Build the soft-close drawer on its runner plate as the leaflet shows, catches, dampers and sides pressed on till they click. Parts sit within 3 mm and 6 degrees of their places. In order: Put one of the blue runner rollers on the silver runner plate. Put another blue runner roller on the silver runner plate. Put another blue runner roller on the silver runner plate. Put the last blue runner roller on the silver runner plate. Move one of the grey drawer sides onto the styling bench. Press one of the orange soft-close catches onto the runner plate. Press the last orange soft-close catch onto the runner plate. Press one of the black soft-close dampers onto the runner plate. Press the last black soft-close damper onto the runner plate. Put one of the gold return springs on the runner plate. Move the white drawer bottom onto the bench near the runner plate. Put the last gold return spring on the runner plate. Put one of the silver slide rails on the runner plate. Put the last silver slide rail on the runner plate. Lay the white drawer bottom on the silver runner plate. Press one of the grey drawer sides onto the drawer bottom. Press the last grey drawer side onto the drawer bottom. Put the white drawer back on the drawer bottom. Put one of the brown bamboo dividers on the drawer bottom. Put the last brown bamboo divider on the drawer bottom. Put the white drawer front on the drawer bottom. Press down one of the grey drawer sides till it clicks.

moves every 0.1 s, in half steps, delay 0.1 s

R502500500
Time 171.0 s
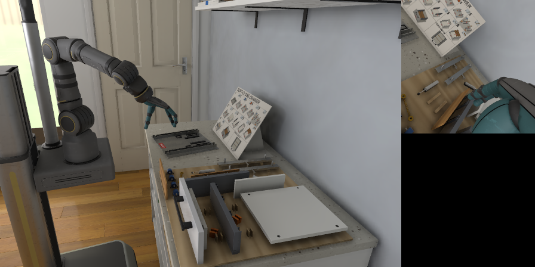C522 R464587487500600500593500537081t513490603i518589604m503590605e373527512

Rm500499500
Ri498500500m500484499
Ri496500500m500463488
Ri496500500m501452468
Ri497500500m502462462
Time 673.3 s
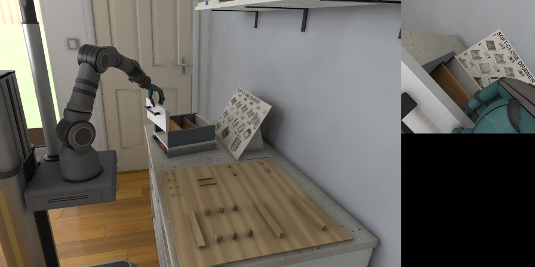C522 R444599593505600498587497549011t512527604i518550605m504550605e406533503

R502510498
R502512500
R502512500i500491497m500489494
R500508502
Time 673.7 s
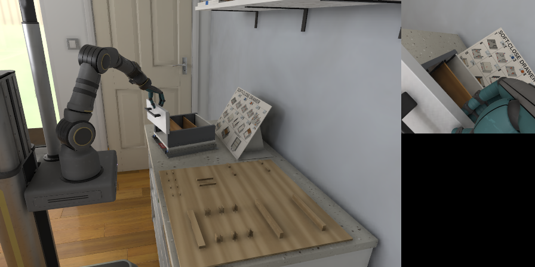C522 R445601593505600498587497549011t512527604i518550605m504550605e407534504

R500504504
R498502504
R500502502
R500496498
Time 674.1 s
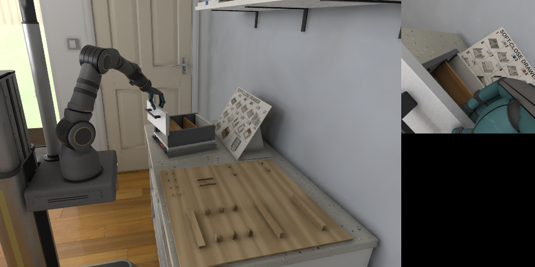C522 R445603593505600498587497549011t512527604i518550605m503550605e407534505

R500494498
hold
hold
R502494498
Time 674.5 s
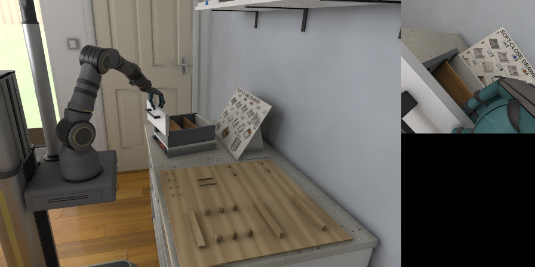C522 R444603593505600498587497549011t512527604i518550605m503550605e407534505

hold
R502494498
R500488500
R498480500
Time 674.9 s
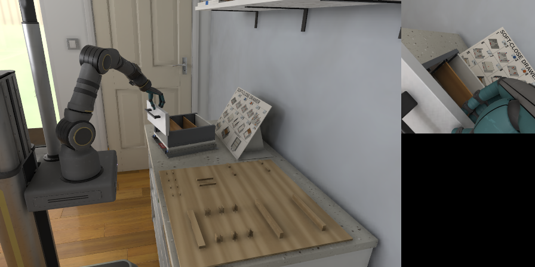C522 R445603593505600498587497549011t512527604i518550605m503550605e407534505

R498472498
R500468498
R502474498t502519493
R502482498
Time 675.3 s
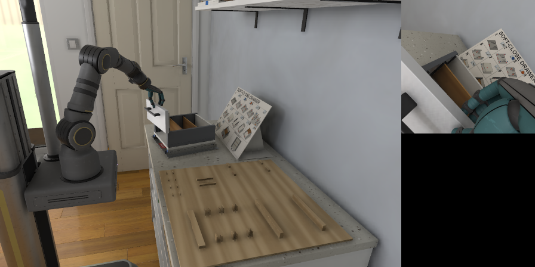C522 R444600594505600498587497549011t512527604i518550605m503550605e407534504

hold
hold
hold
hold
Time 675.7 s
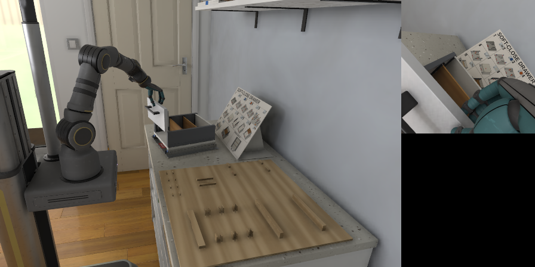C522 R444598593505600498587497549011t513527604i518550605m503550605e407534504

R502496496
R503496494500500498500
R503500492502502498500
R501504494
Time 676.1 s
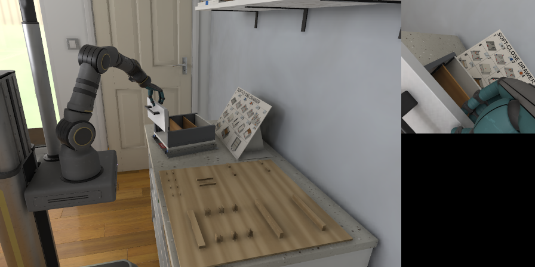C522 R444598593505600498587497549011t513527604i518550605m503550605e407533504

R502508496
R502510498
R502508498
R502504498
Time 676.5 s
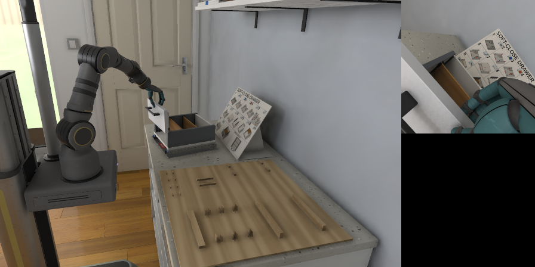C522 R445600593505600498588496548011t513527604i518550605m503550605e406533504

hold
hold
hold
hold
